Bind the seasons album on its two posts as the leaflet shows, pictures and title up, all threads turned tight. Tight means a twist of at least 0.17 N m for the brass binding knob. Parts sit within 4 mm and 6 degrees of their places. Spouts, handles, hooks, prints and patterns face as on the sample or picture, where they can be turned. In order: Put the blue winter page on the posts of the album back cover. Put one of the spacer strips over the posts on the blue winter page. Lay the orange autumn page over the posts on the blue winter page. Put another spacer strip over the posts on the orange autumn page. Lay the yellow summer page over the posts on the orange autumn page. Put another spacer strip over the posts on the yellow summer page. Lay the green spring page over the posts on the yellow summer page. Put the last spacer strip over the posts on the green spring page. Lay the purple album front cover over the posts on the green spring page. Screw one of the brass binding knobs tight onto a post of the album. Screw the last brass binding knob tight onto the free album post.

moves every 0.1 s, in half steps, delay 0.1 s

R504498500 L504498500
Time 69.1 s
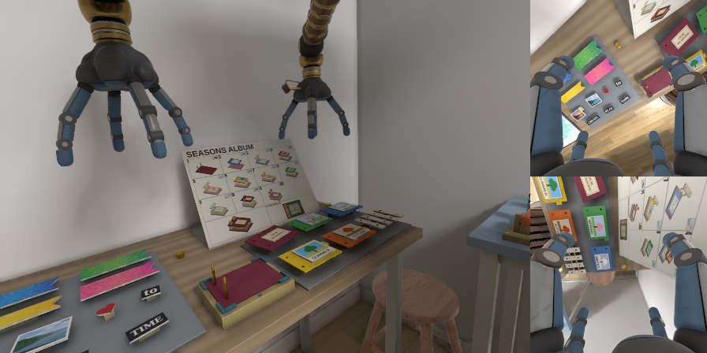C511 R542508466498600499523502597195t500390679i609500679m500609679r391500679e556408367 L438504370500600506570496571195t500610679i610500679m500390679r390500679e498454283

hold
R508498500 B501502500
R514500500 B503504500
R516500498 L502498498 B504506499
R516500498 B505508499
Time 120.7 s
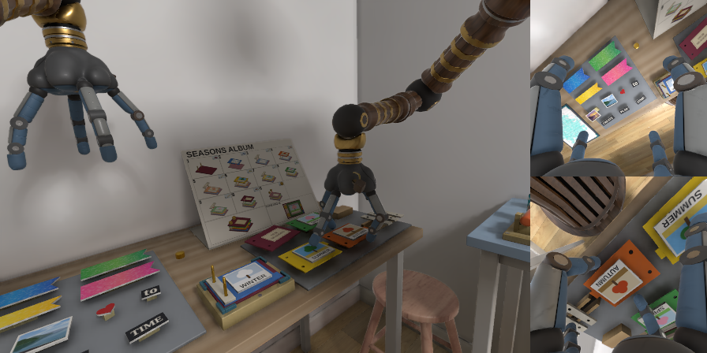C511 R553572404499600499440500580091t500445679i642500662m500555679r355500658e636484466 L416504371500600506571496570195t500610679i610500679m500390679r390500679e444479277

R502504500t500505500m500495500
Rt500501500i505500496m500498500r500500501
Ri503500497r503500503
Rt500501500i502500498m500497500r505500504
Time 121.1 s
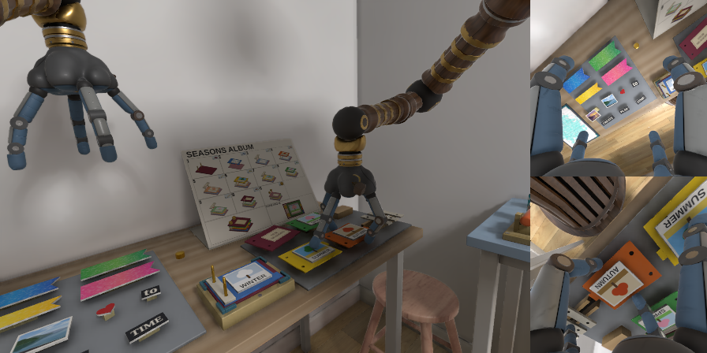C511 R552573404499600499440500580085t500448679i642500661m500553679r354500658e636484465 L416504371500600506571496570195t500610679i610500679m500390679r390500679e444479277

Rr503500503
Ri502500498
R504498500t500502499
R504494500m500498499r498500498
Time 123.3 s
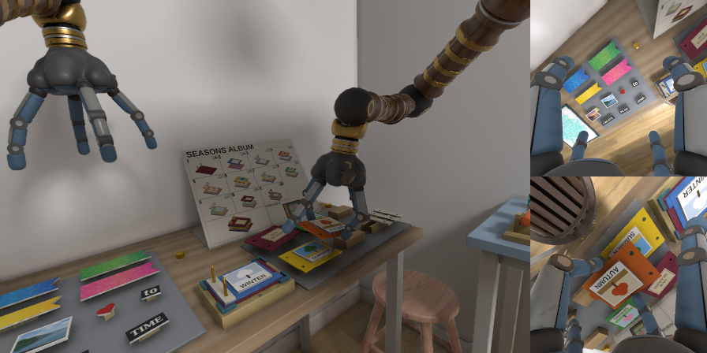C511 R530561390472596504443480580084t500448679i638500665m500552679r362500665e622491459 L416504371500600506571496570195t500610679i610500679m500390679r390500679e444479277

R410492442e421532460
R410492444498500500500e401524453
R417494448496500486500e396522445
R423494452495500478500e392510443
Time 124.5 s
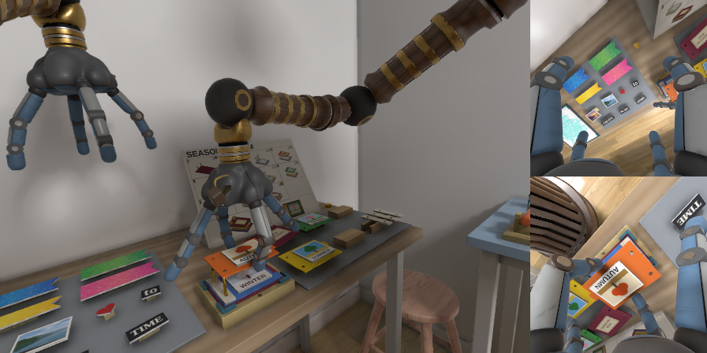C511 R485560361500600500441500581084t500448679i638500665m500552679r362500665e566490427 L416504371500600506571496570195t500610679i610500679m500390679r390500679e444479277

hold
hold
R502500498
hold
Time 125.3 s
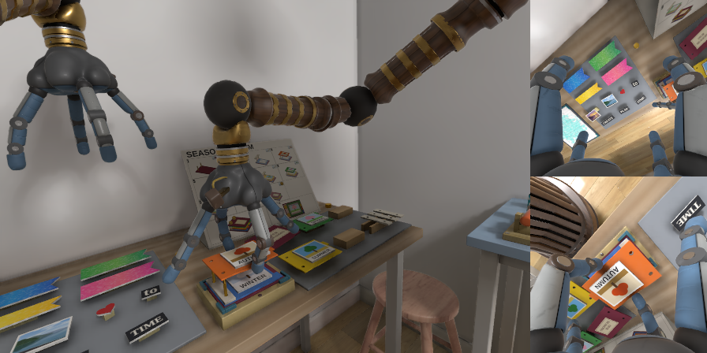C511 R485560361499600499441500581084t500448679i638500665m500552679r362500665e567491428 L416504371500600506571496570195t500610679i610500679m500390679r390500679e444479277

R502506500
R502504500
R502506500
R504510500
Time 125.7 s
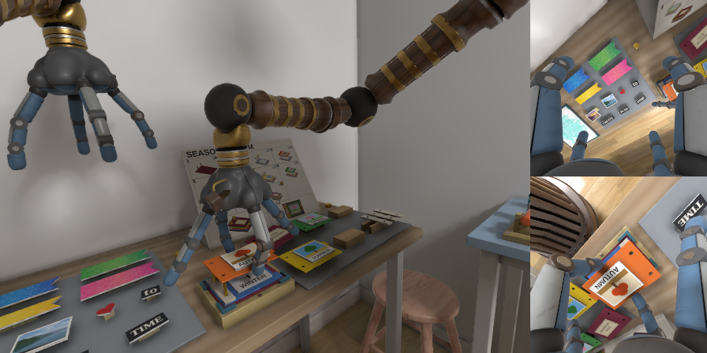C511 R485562361499600499441500581084t500448679i638500665m500552679r362500665e567491427 L416504371500600506571496570195t500610679i610500679m500390679r390500679e444479277

R504514500
R502518500
R502520500
R502520500
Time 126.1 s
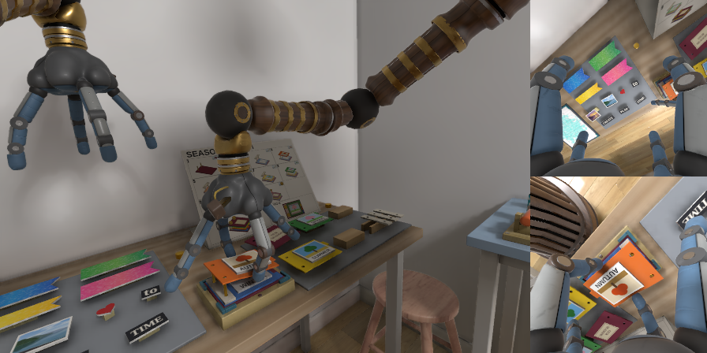C511 R485566362499600500441500581084t500448679i638500665m500552679r362500665e568493426 L416504371500600506571496570195t500610679i610500679m500390679r390500679e444479277

R502520500e498502496
R504518498i503500497r497500497e498502496
R504512500t500501500i501500499m500499500r499500499e498502496
Rt500499500i501500500m500501500r499500500
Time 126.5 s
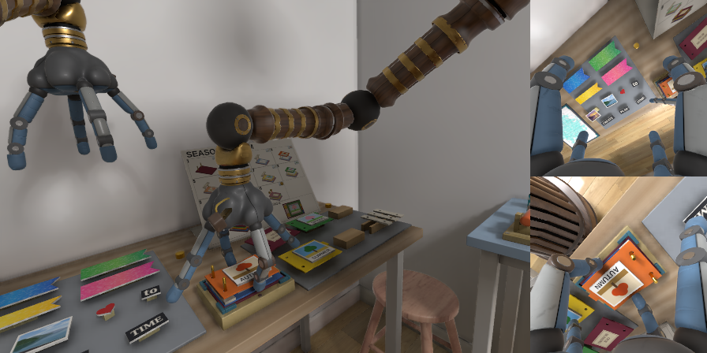C511 R485570361499600499441500581084t500448679i637500666m500552679r363500665e568494426 L416504371500600506571496570195t500610679i610500679m500390679r390500679e444479277

R502500500t500498500m500502500
Rt500498500m500502500
Rt500497500i500500501m500503500r500500501
Rt500494500i502500499m500505500r498500499
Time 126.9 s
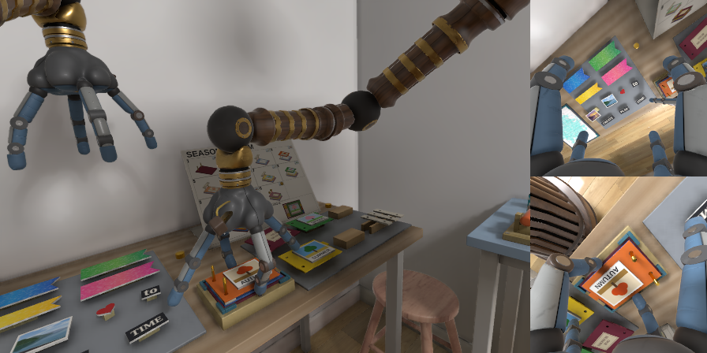C511 R485571361499600499441500581088t500446679i637500665m500554679r362500665e568494426 L416504371500600506571496570195t500610679i610500679m500390679r390500679e444479277

Rt500495500i505500496r495500496
Ri505500496r494500495
R502496500i506500495r494500495
R502490500i505500495
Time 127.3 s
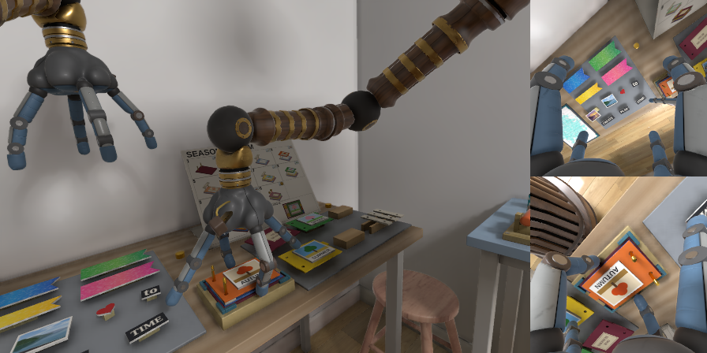C511 R485570361499600499441500581098t500441679i641500662m500559679r357500660e568494426 L416504371500600506571496570195t500610679i610500679m500390679r390500679e444479277

R504482500i505500496r498500498
R512474506500502504500
R522466511502500508500r498500498
R543468525502500514500e547506545
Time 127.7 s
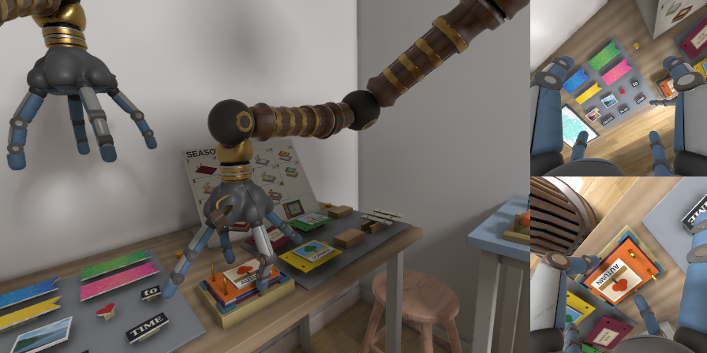C511 R486566362497600500442499581098t500441679i646500658m500559679r357500660e571494429 L416504371500600506571496570195t500610679i610500679m500390679r390500679e444479277

R561474536503500522500e576510562
R573482546503500526500e592504571
R579488548505500526500e604504567
R581492548505500526500e612508557
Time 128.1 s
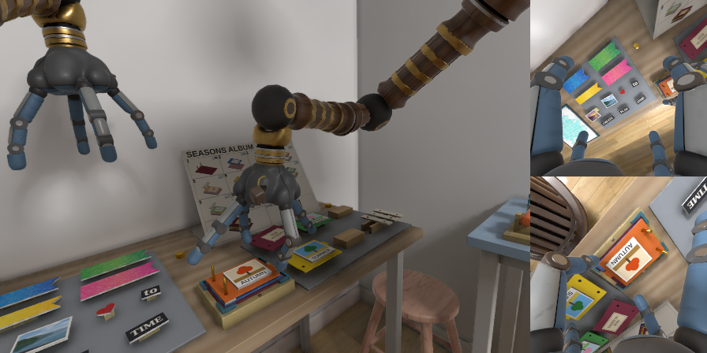C511 R499561371479598502443486581098t500441679i646500658m500559679r357500660e592496445 L417504371500600506571496570195t500610679i610500679m500390679r390500679e444479277

R581494548505500524500e617506551
R583494550505500520500e613496547
R585494552506500512500e605486543
R588496554506500504500e593478537
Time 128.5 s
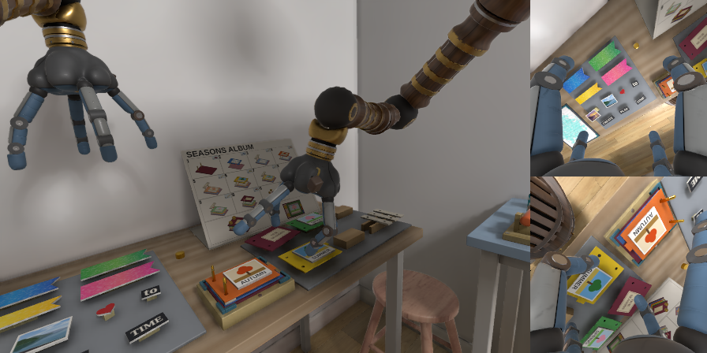C511 R519559384461592505447473580098t500441679i646500658m500559679r357500660e618495456 L417504371500600506571496570195t500610679i610500679m500390679r390500679e444479277

R588500556508502498500e583470536
R588500556508502494500e575464532
R586500556508502494500e575458530
R586502556506502492500e573454528
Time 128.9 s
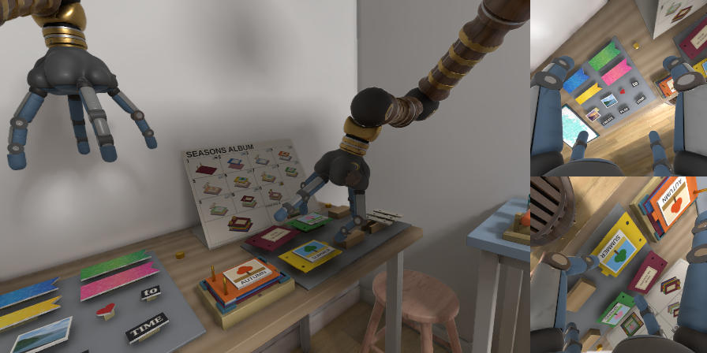C511 R536559395462592510447469579098t500441679i646500658m500559679r357500660e637488463 L416504371500600506571496570195t500610679i610500679m500390679r390500679e444479277

R586502558502500486500e571448528
R586502558499500480500e563440528
R584504558495500476500e557436524
R582506558491500472500e551430525
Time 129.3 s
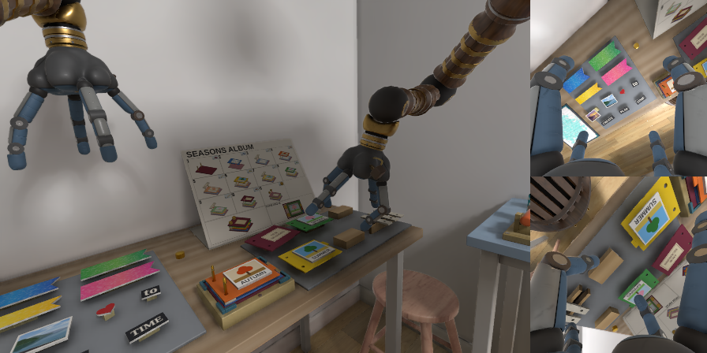C511 R555560408472595511444474579098t500441679i646500658m500559679r357500660e653475469 L417504371500600506571496570195t500610679i610500679m500390679r390500679e444479277

R584508560489500470500e543426523
R578508556487500470500
R565508548489500474500
R547508537493500480500
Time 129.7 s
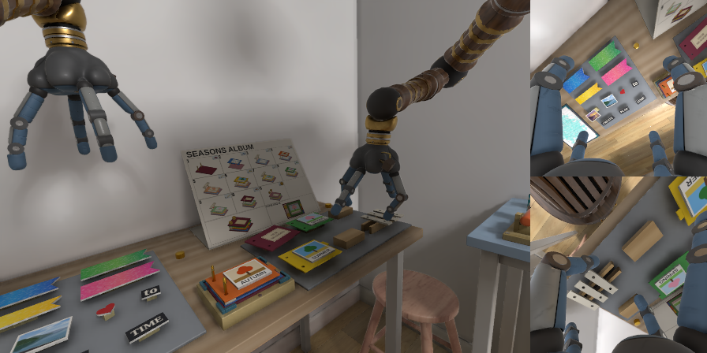C511 R573562420492600503440493580098t500441679i646500658m500559679r357500660e663461473 L417504371500600506571496570195t500610679i610500679m500390679r390500679e444479277

R529508521496500488500
R514506510498500494500
R506502504
hold
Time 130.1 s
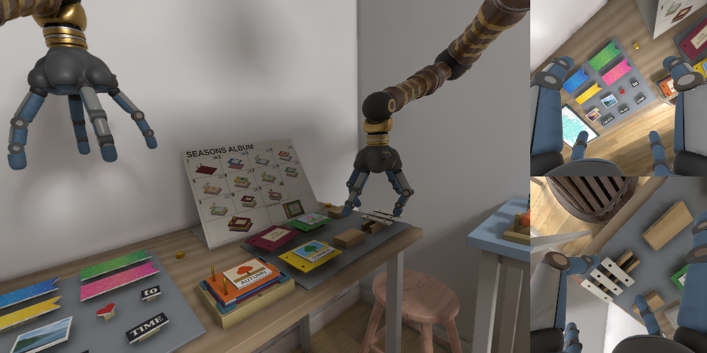C511 R579564425499600500440500580098t500441679i646500658m500559679r357500660e665459473 L417504371500600506571496570195t500610679i610500679m500390679r390500679e444479277

hold
hold
hold
R502506498t500502500i499500501m500498500r498500498
R502514498i498500502r499500499
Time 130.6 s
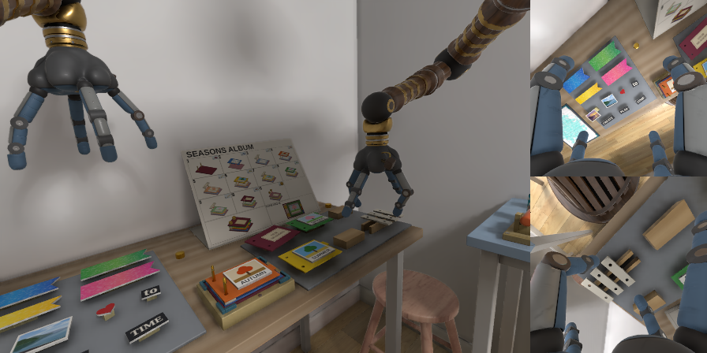C511 R578564425500600500440500580098t500441679i646500658m500559679r357500660e664460473 L417504371500600506571496570195t500610679i610500679m500390679r390500679e444479277

R500520498i499500500r498500498e488508500
R500526498i501500499r496500496
R502528500500500498500
R502524498t500503500m500497500r496500497
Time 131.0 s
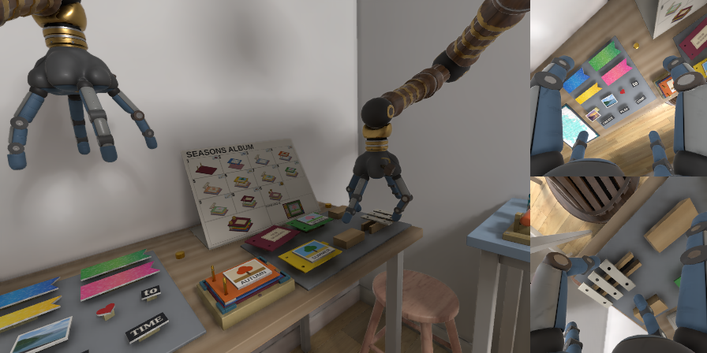C511 R578569424500600500440500580095t500442679i643500660m500557679r357500661e663462473 L417504371500600506571496570195t500610679i610500679m500390679r390500679e444480277

R502514498t500506500m500495500
R502508500i502500498m500495500
R502504500t500502500m500498500r500500499
Rt500501499i500500499m500498499r502500502
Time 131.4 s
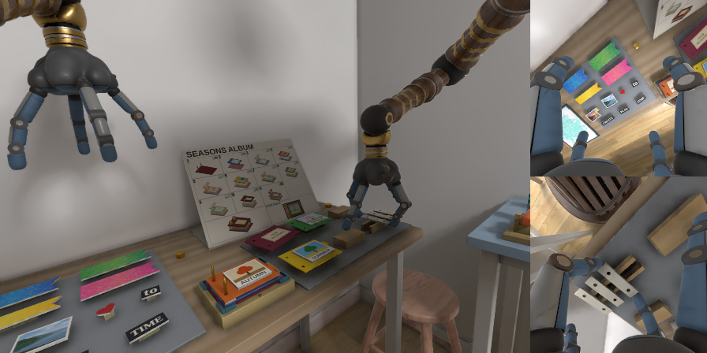C511 R578572424501600500440500580086t500447679i644500660m500553679r354500658e662464472 L417504371500600506571496570195t500610679i610500679m500390679r390500679e444480277

Rt500502499i500500499m500497499r503500503
Ri501500499
Rm500498500r502500501
hold
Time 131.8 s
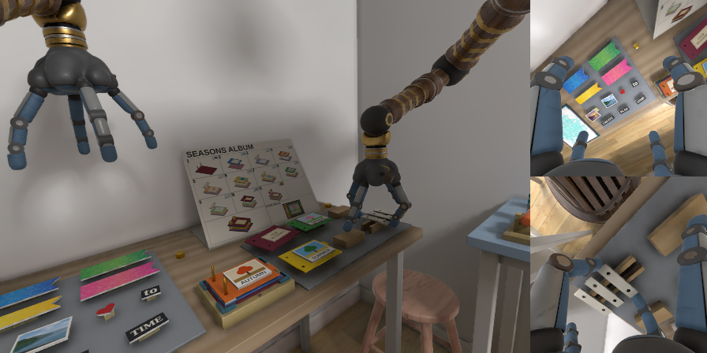C511 R578572424501600500440500580085t500448679i639500663m500552679r357500661e662464472 L417504371500600506571496570195t500610679i610500679m500390679r390500679e444480277

Rr501500500
R502494500r501500501
R502488500
R502474498
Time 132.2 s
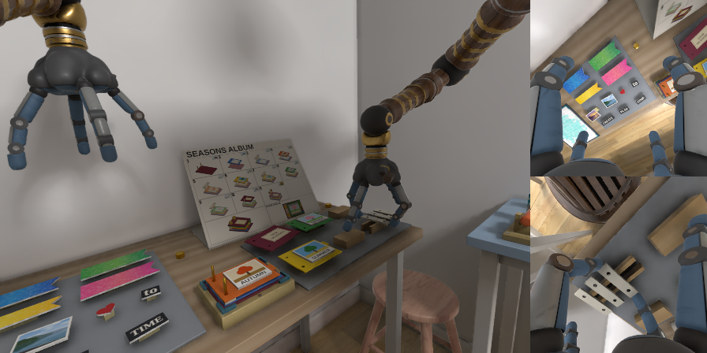C511 R578571424501600500440500580085t500448679i640500663m500553679r359500661e662463472 L417504371500600506571496570195t500610679i610500679m500390679r390500679e444480277

R502462498
R502464500
R502474500e498480506
R502486500
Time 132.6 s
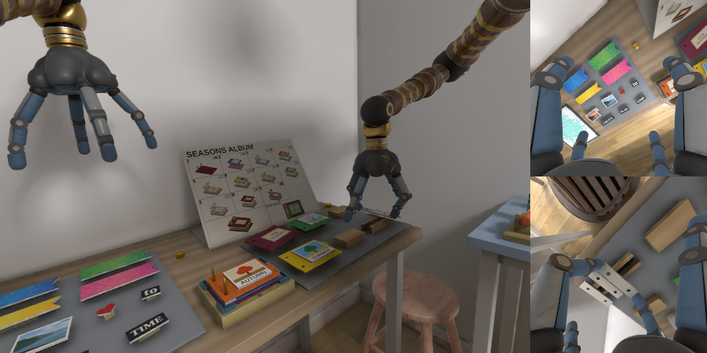C511 R578564424500600500440500580085t500448679i640500663m500553679r359500662e663459473 L417504371500600506571496570195t500610679i610500679m500390679r390500679e444479277

hold
hold
hold
hold
R492498490502500504500
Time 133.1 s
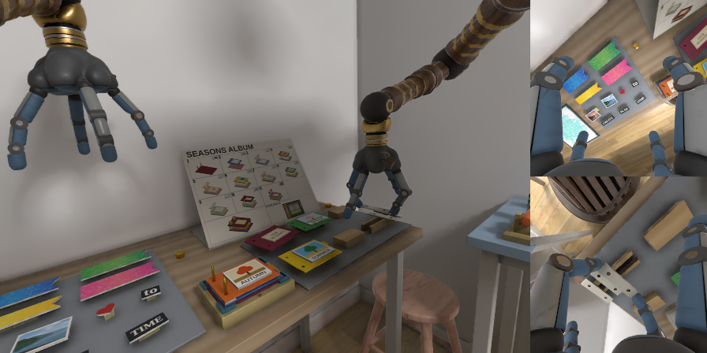C511 R578563424501600500440500580085t500448679i640500663m500553679r359500662e663459473 L417504371500600506571496570195t500610679i610500679m500390679r390500679e444479277

R477498481504500510500
R457498469506500516500
R441496458509500522500e470546491
R428494446511500528500e462558487
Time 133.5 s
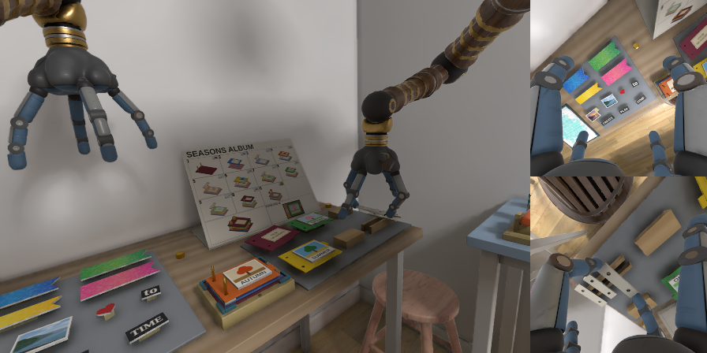C511 R570563419492600503440492580085t500448679i640500663m500553679r359500662e659466472 L417504371500600506571496570195t500610679i610500679m500390679r390500679e444479277

R420494440513500532500e455570479
R416494438511502530500e447572475
R416494438507500526500e439568474
R416494440503500520500e431560474
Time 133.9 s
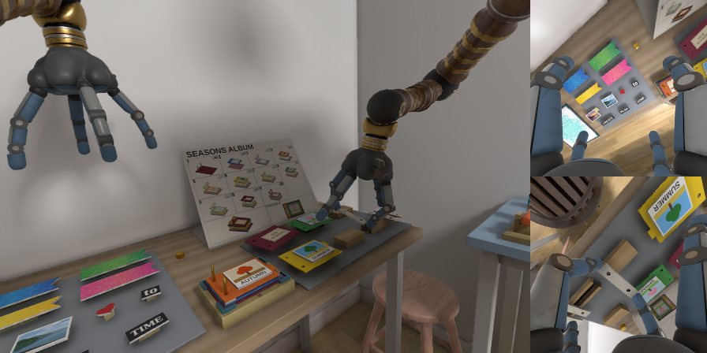C511 R549562405469594511445473579085t500448679i640500663m500553679r359500662e646481467 L417504371500600506571496570195t500610679i610500679m500390679r390500679e444479277

R414494442498500514500e423554472
R414494442496498510500e419546470
R414494442494498508500e419540468
R416494442494498506500e419536466
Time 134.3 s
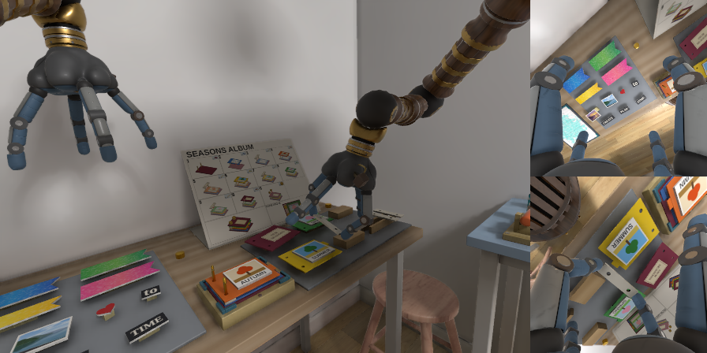C511 R532561393463592509447471579085t500448679i640500663m500553679r359500662e628492460 L416504371500600506571496570195t500610679i610500679m500390679r390500679e444479277

R416494442494498506500e419532464
R414494442492500504500e419526462
R414494442492500502500e417520460
R414492444494498496500e405512457
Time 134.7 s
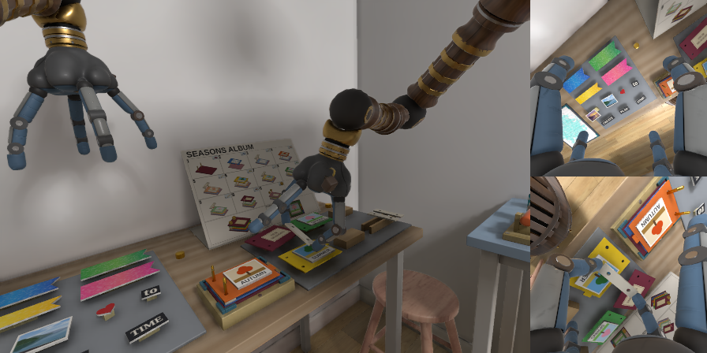C511 R513560380461592504447474581085t500448679i640500663m500553679r359500662e609498451 L416504371500600506571496570195t500610679i610500679m500390679r390500679e444479277

R414492444496498490500e393506449
R421492448495500482500e392504439
R429494452497500476500
R431494456497500474500
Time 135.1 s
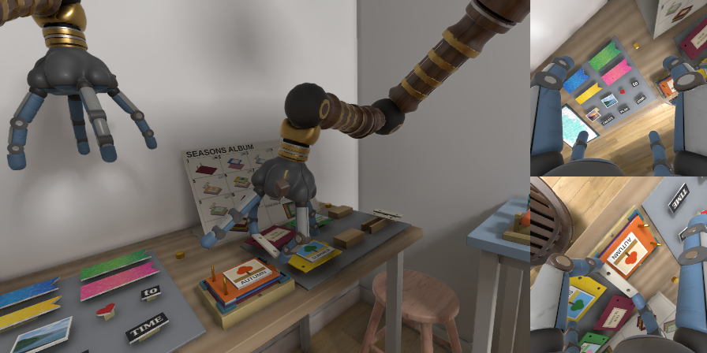C511 R494559367473596501444483581085t500448679i640500663m500553679r359500662e585498437 L416504371500600506571496570195t500610679i610500679m500390679r390500679e444479277

R431494456497500474500e390464437
R433494454497500474500e388444439
R441498460499500478500e404446441
R453502467500500484500e430464444
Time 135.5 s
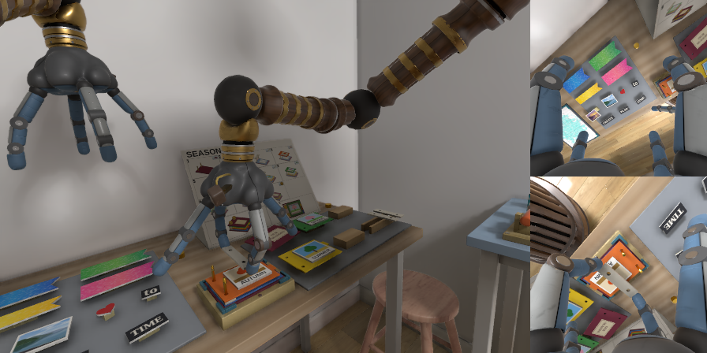C511 R478558356496600501442497581085t500448679i640500663m500553679r359500662e561488423 L416504371500600506571496570195t500610679i610500679m500390679r390500679e444479277

R473504481498500492500
R492504494498500498500
hold
R504500500
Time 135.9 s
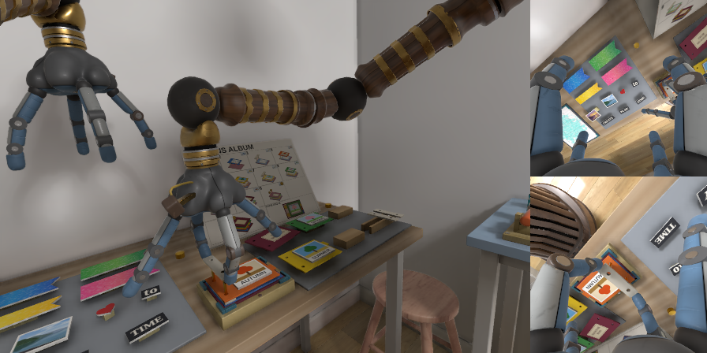C511 R474560354501600500442501581085t500448679i640500663m500553679r359500662e556486418 L416504371500600506571496570195t500610679i610500679m500390679r390500679e444479277

hold
hold
hold
hold
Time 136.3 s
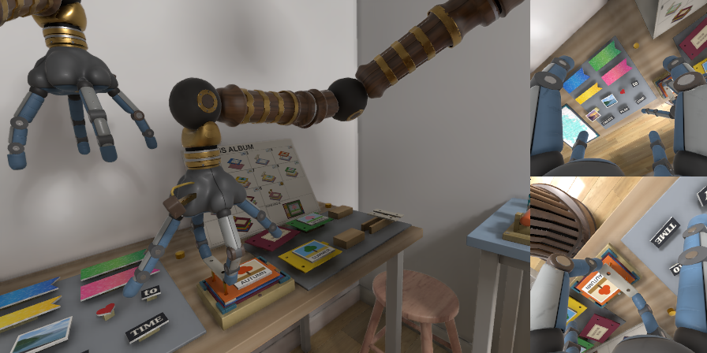C511 R474560354501600500442501581085t500448679i640500663m500553679r359500662e556486418 L416504371500600506571496570195t500610679i610500679m500390679r390500679e444479277

hold
R502500500
R502502500
R502504500
R504506500
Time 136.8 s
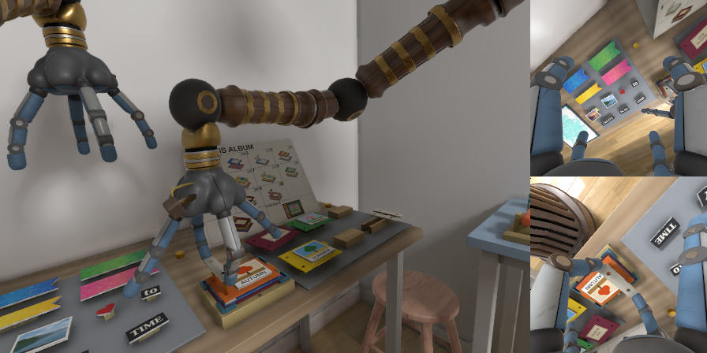C511 R474560354501600500442501581085t500448679i640500663m500553679r359500662e556487418 L416504371500600506571496570195t500610679i610500679m500390679r390500679e444479277

R504508500
R502508500
R502512500
R504518500
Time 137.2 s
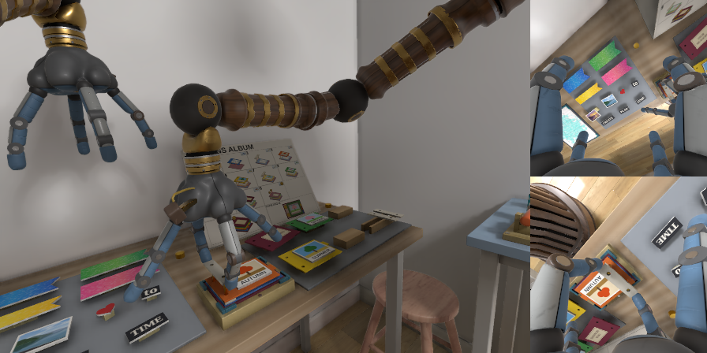C511 R474562354501600500442501581085t500448679i640500663m500553679r359500662e557488417 L416504371500600506571496570195t500610679i610500679m500390679r390500679e444479277

R504518500
R502518500
R502518500
R504516498t500501500i502500498
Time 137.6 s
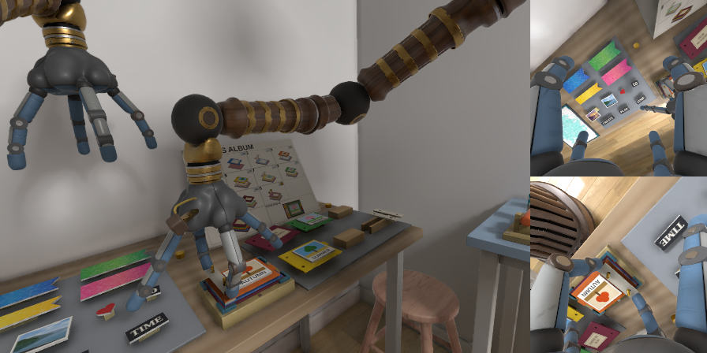C511 R474567354501600500442501581085t500448679i640500663m500553679r359500662e558490416 L416504371500600506571496570195t500610679i610500679m500390679r390500679e444479277

R504510500i501500499m500499500
R502504500t500499500i501500500m500501500
Rm500502500
Rt500498500m500502500
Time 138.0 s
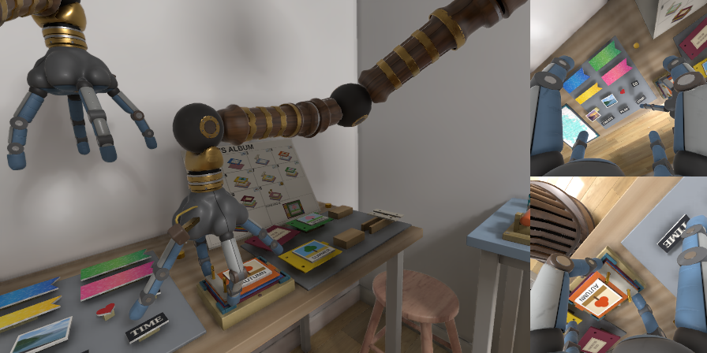C511 R474569354501600500442501581087t500447679i639500663m500554679r359500662e558490415 L416504371500600506571496570195t500610679i610500679m500390679r390500679e444479277

Rt500497500i499500501m500503500
Rt500495500i501500499m500505500r498500498
Ri504500497r497500497
Rt500497500i505500495r496500497
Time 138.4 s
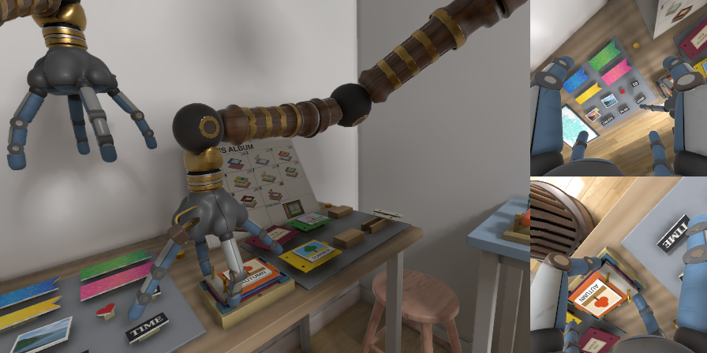C511 R474569354501600500442501581095t500443679i640500663m500557679r359500661e558490415 L416504371500600506571496570195t500610679i610500679m500390679r390500679e444479277

Ri505500496r496500497
R504490500e492490500
R506482500i504500496
R512472506500502502500i502500498
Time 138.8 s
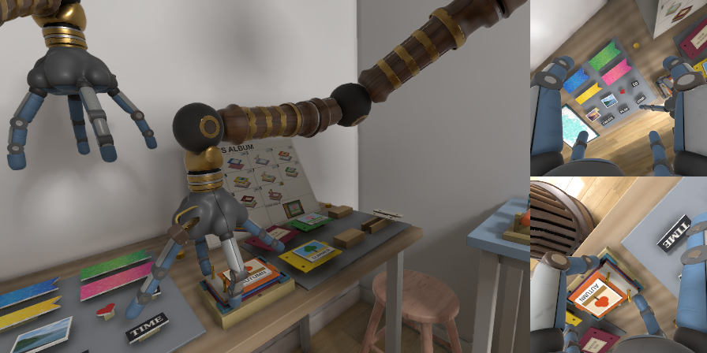C511 R474568354500600500442500581098t500441679i644500659m500559679r355500658e558489416 L416504371500600506571496570195t500610679i610500679m500390679r390500679e444479277

R524466511500502506500i502500498
R545470525500500512500i504500497
R565478536500500516500e570522566
R581484544501500520500i502500498e586522576
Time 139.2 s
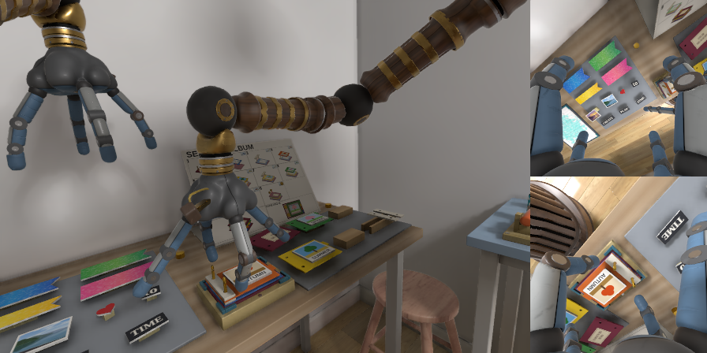C511 R481562358493600500442496582098t500441679i645500658m500559679r355500659e568492427 L416504371500600506571496570195t500610679i610500679m500390679r390500679e444479277

R587488548501500520500e588500588
R591492547498500512500e584490580
R591492549e582494564
R591492549498498490500e571496548
